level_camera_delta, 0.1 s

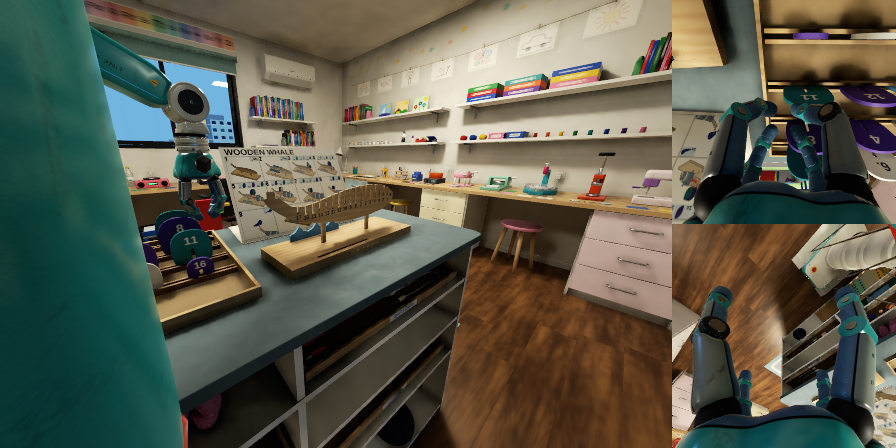R 353 -91 -64, -1 100 0, -62 0 78, 126, tips 0 -73 123, 72 0 123, 0 72 123, -72 0 123. L -289 124 478, 0 100 0, -11 0 -99, 25, tips 0 19 123, 20 0 123, 0 -19 123, -19 0 123. Base. Head 52 17. Camera 1086, 0 30 95, 100 0 0

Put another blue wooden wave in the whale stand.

R497499498500500500500 L498499498500500500499t500500500i501500500m500500500r500500500 B464500500
